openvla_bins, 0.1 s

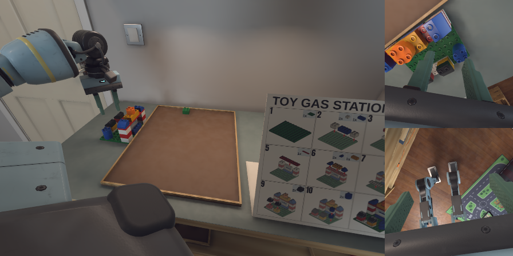R 249 241 81, 0 82 57, 60 45 -66, 110. L -292 -68 605, 0 83 56, -83 31 -46, 41. Base. Head 53 34. Camera 423, 0 -82 -57

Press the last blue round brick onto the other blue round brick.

128 128 128 128 128 128 255 136 121 121 127 128 128 187 128 128 128 128 128
